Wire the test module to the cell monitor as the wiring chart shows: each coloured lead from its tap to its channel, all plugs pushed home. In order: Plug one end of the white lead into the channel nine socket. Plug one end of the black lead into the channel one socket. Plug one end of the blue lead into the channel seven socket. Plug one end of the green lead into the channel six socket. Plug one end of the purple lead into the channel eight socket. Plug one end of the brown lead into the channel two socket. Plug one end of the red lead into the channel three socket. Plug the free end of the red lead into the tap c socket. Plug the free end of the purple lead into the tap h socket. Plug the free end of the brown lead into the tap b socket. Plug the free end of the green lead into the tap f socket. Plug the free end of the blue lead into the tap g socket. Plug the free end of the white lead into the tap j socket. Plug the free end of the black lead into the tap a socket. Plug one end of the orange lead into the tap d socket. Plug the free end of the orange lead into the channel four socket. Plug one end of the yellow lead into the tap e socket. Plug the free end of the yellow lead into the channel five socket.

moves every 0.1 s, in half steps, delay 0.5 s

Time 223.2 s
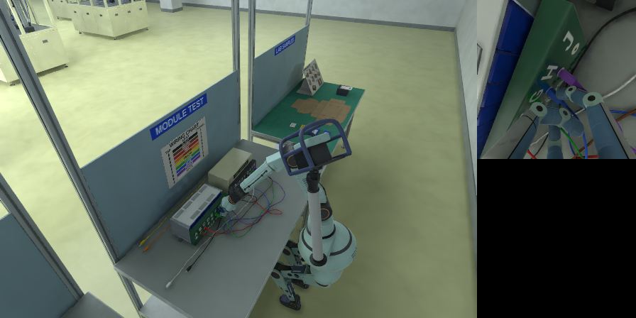C537 R474821545455586525575551458018t500528603i510502643m488502644e568711535

Rt500500501i510505503m496502504
R498502501500498500500t500500501i505501504m501498503
Ri497496503m505496502
Ri493494502m506494501
Ri493493501m506496499
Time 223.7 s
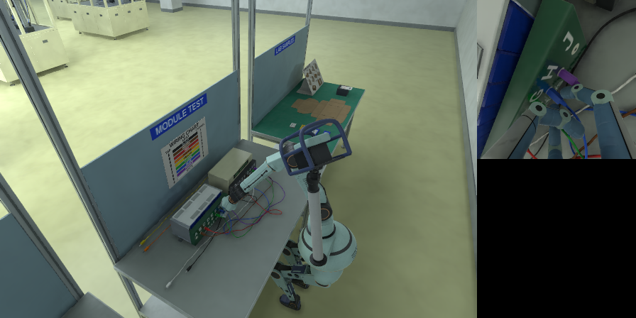C537 R474821545455586525575551458029t500528601i518507640m481507642e568711534

Ri493492500m501500498
Ri497494499m498502498
Ri501498499m497503499
R504492498i507504498
R508474494i506507499
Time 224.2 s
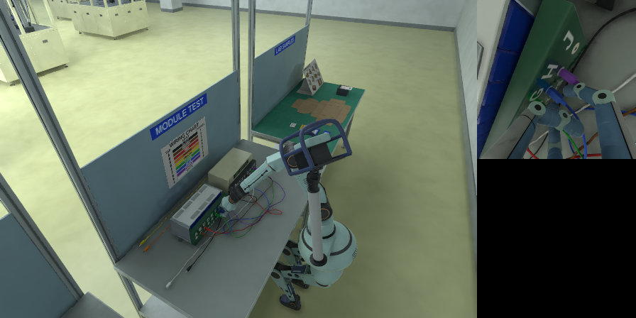C537 R474821545455586524575551458029t500528602i519508644m482504646e568711535

R520460487i505508501m500501501
R535452480t500500498i500504503m502502502
R540456476i496501503m502502502
R538464477i496500503
R533472481m501501501
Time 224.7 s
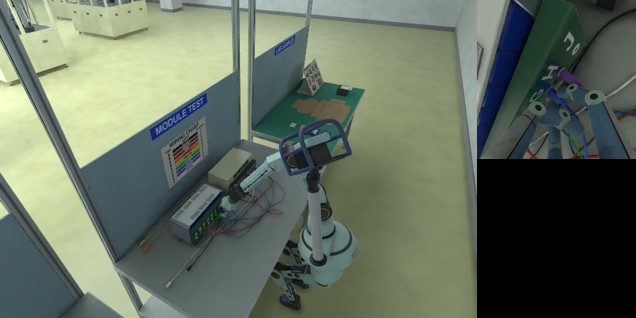C537 R474821545455586524575551458025t500528602i515502642m483505644e568711535

R528478484m501501501
R519486488t500500501
R508494494t500500502
hold
hold
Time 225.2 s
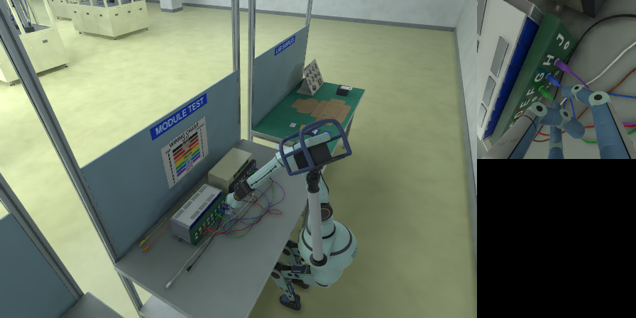C537 R483809540455586524575551458027t500528601i516509645m484508646e581706534

hold
hold
B500503500
B501506500
B501510500
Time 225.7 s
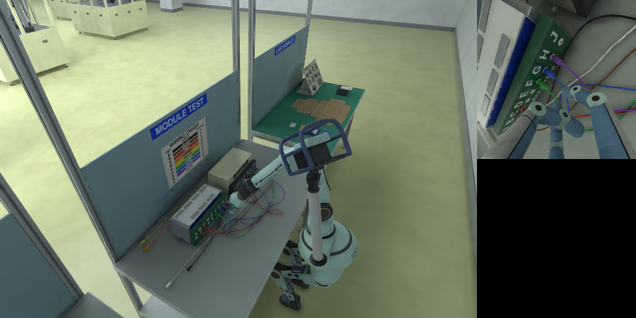C537 R487806538455586524575551458026t500528602i515508646m485509647e586704534

B501513500
B502516500
B502518500
B503521501
B503524501
B503527500
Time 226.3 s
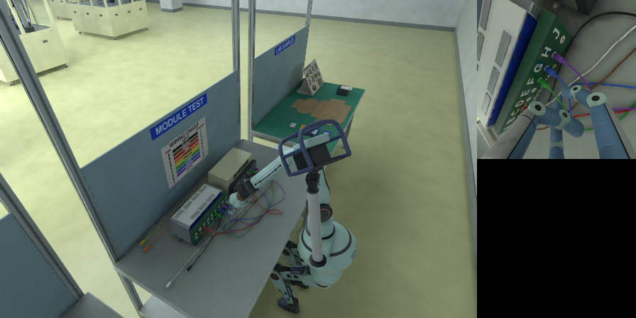C537 R486806536455586524575551458026t500528603i515508646m485509647e585704532

B503530500
B503531500
B503533501
B504535501
B504536500
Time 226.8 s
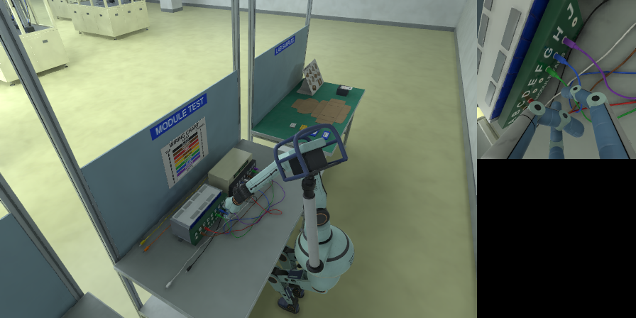C537 R480806527455586524575551458026t500528602i515508646m485509647e578704524

B504537500
B504538501
B504539501
B505539500
B505540500
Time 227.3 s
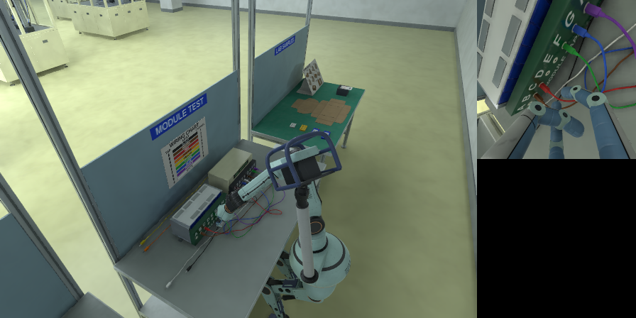C537 R469806513455586524575551459026t500528602i515508646m485509647e568704509

B504540501
B504540501
B504539500
B504537500
B504535501
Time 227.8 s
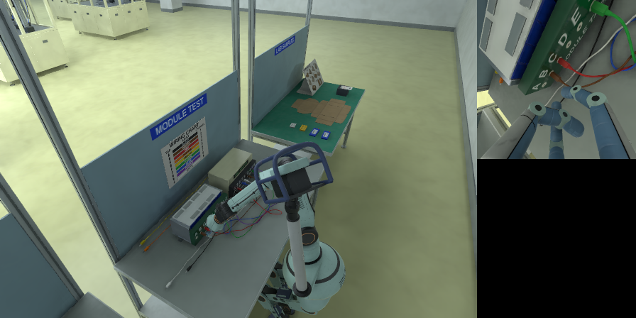C537 R457806496455586524575551459026t500528603i515508646m485509647e556704492

B504535501
B504533500
B503531500
B503529500
B503527501
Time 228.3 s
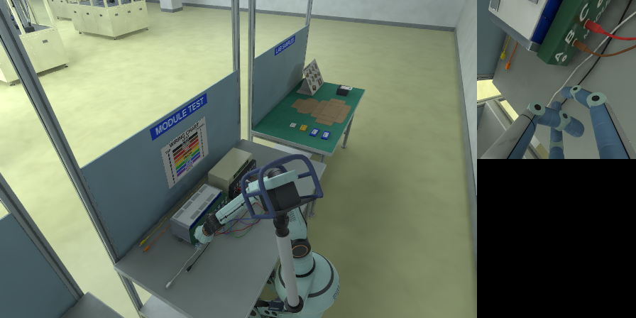C537 R444806479455586524576551459026t500528602i515508646m485509647e543704475

B503524501
B502521500
B502518500
B502516500
B502513500
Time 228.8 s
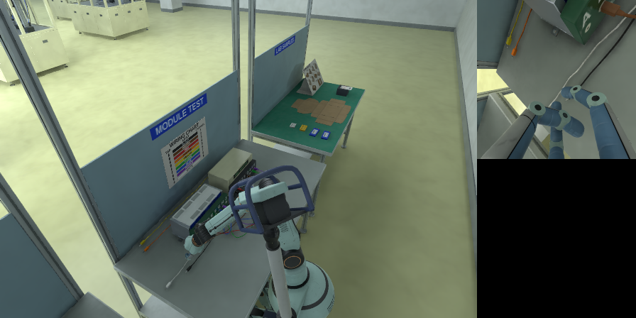C537 R434806464455586524576551459026t500528602i515508646m485509647e533704461

B501509500
B500506500
hold
hold
hold
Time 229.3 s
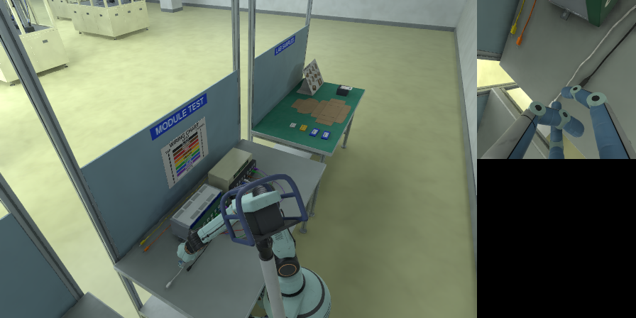C537 R427806455455586524576551459026t500528602i515508646m485509647e526704452

hold
hold
R498506495504486505500
R494510492507470510500
R492512491507464512500
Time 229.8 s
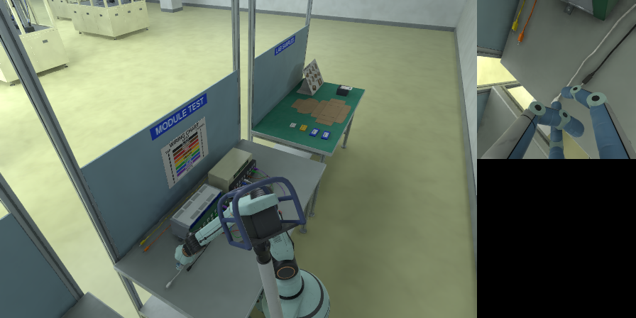C537 R426806452455586524576551459026t500528603i515508646m485509647e525704449

R492514491507464510500
R492514491504464509500
R492514491504464509500
R492514491503464507500
R492516491501462506500
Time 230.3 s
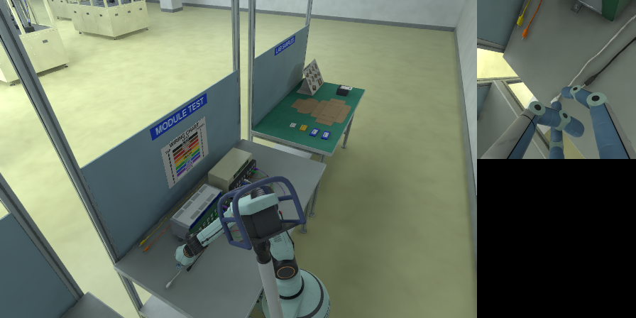C537 R425807452449584521578555469026t500528602i515508646m485509647e525704450

R488514492501462506500
R488512492500464504500
R490514491499462503500
R490514491498462501500
R488514492498462501500
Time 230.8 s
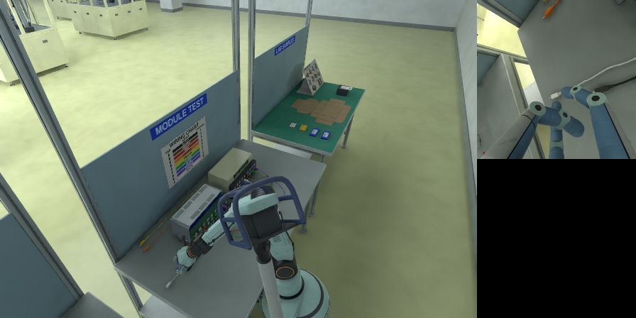C537 R422811448438578506578562498026t500528602i515508646m485509647e525704450

R488514492497462499500
R489512494499462498500
R489512494499462498500
R489512494498462496500
R488512492500464496500
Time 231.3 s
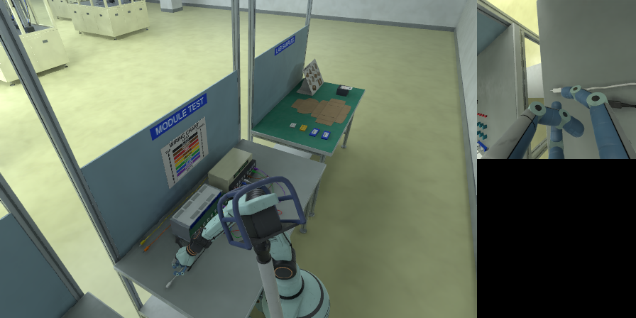C537 R419815445437576484572565525026t500528603i515508646m485509647e519706452

R488512492500464496500
R490514493500464496500
R489518496502466495500
R490522493502472495500
R493532494501484497500
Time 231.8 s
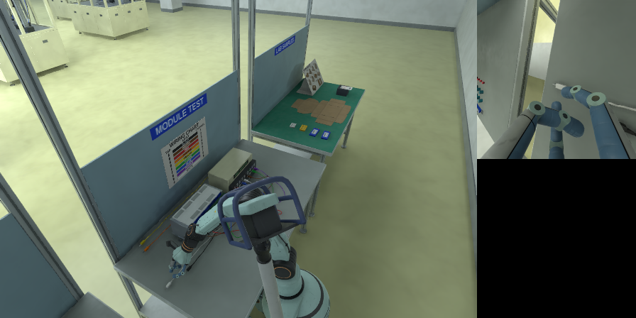C537 R416818443448577462560564549026t500528602i515508646m485509647e510710456

R497536497
R499524498500498500500
R500508500
hold
hold
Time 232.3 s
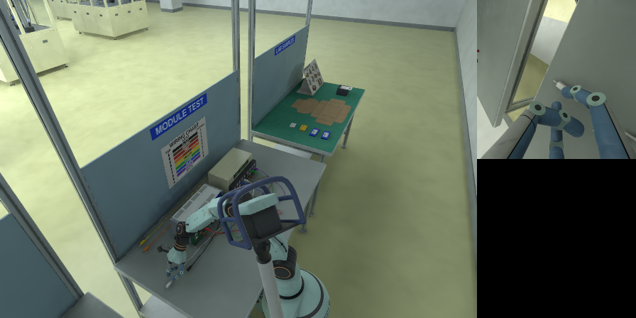C537 R414823441466580450544560566026t500528602i515508646m485509647e499717459

R496502500500498500500
R493506499
R491512495498498501500
R493514488
R496514491
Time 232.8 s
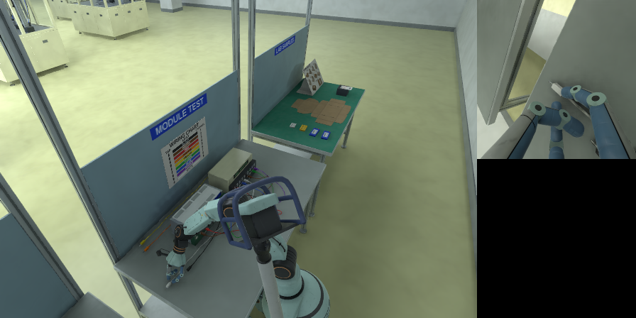C537 R414828440468580449542560568026t500528602i515508646m485509647e496720459

R498510496
R500506500
hold
hold
hold
